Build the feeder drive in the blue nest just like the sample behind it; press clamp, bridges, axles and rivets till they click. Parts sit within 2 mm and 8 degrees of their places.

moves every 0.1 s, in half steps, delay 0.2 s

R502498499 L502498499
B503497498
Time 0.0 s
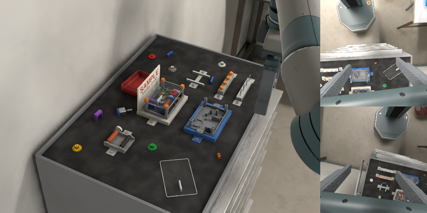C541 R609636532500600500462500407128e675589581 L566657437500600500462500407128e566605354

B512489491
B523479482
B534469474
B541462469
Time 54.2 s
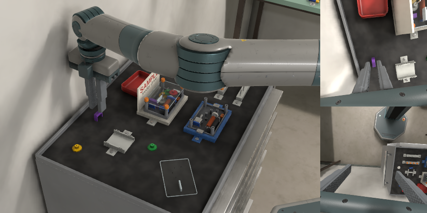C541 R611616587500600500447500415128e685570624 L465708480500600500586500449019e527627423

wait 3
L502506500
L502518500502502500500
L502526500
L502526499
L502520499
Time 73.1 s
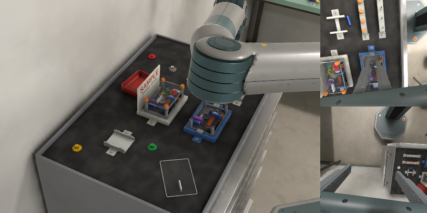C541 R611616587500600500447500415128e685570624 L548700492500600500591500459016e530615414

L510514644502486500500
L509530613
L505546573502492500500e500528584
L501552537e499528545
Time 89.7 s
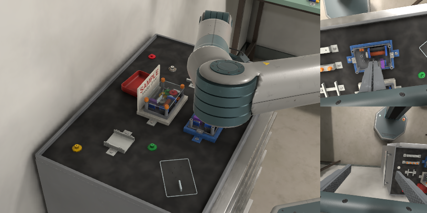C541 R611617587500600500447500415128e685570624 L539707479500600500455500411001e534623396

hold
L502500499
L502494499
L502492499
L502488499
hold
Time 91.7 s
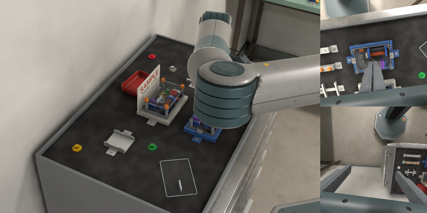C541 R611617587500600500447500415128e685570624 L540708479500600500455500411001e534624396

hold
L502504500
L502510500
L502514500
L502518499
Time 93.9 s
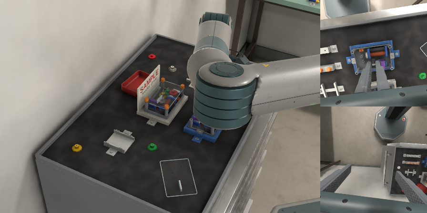C541 R611616587500600500447500415128e685570624 L540708479500600500455500411012e534624396

L507446520500500500507e494468523
L518438554e484460558
L531446594
L539466627
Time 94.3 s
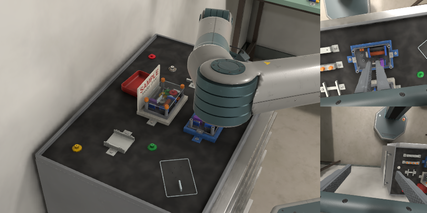C541 R611616587500600500447500415128e685570624 L540703480500600500455500411019e534620398

L544484647
L546494655e475486671
L548498656
L548498656
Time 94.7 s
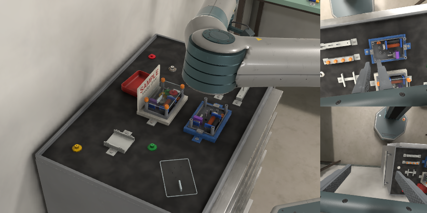C541 R611617587500600500447500415128e685570624 L545698500500600500455500411019e528617422

L550498656
L550498658e517502667
L545508651e525508658
L541524638e528518639
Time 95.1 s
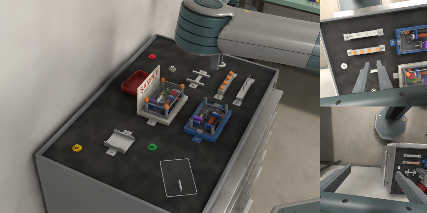C541 R611617587500600500447500415128e685570624 L552698525500600499455499411019e529616449

L532544605
L521556565
L509558529
L502550507
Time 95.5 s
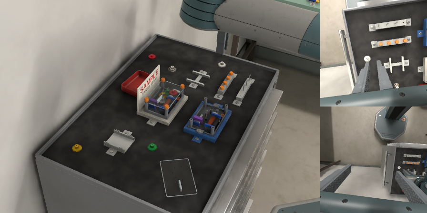C541 R611617588500600500447500415128e685570624 L559702547500600499455499411019e533619469

L500536498
hold
hold
hold
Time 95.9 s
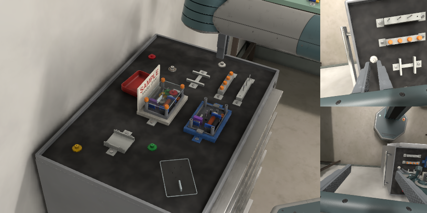C541 R611617587500600500447500415128e685570624 L559710549500600500455500411019e533624471

hold
hold
hold
hold
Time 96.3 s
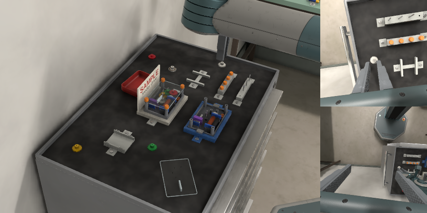C541 R611617587500600500447500415128e685570624 L559710549500600500455500411019e533624471

L499498496
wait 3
L501510496
L501520494
L501528494
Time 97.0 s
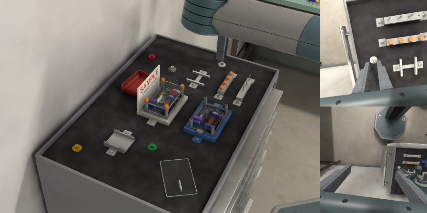C541 R611617587500600500447500415128e685570624 L559710549500600500455500411019e533624470

L501526496
L500520498
L500514498
hold
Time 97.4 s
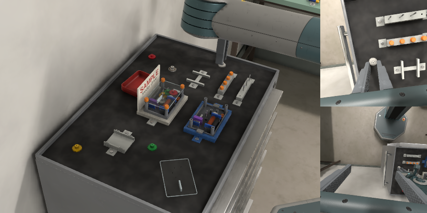C541 R611617587500600500447500415128e685570624 L559715549500600500455500411019e533627471

hold
hold
L501498496500500500496
hold
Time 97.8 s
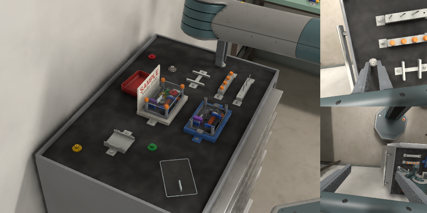C541 R611617587500600500447500415128e685570624 L559716549500600500455500411019e533627471

L501498496500500500496
L500498498
L500498498500500500497
hold
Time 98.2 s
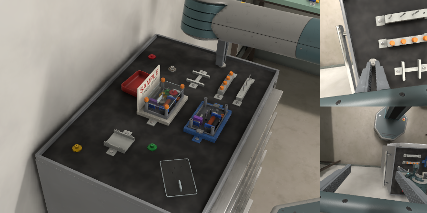C541 R611617587500600500447500415128e685570624 L559716549500600500455500411011e533627471

L500498498500500500497
hold
hold
hold
L503474497
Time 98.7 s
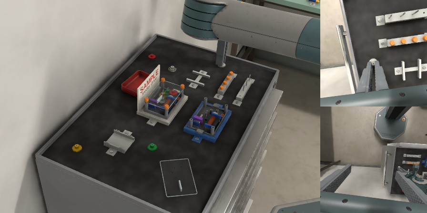C541 R611617587500600500447500415128e685570624 L559716549500600500455500411008e533627471

L501448494
L499410487
L493392469e494432464
L482400430
L472428388
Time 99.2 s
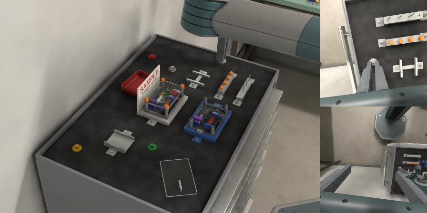C541 R611617587500600500447500415128e685570624 L559708548500600500455500411008e532621468

L461462355
L457482339
L456494335e485500332
L456498333e497500328
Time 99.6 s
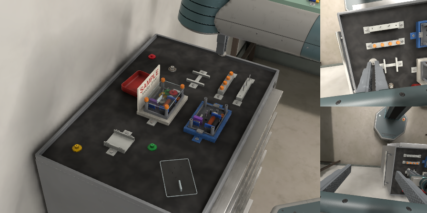C541 R611617587500600500447500415128e685570624 L554696531500600500455500411008e529615448

L458500333
L458500333
L459500338
L461502348
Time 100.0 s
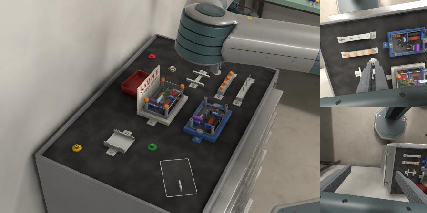C541 R611617587500600500447500415128e685570624 L547696505500600501455501411008e529615419

L469516381e533518382
L481528417
L490538456
L496534483
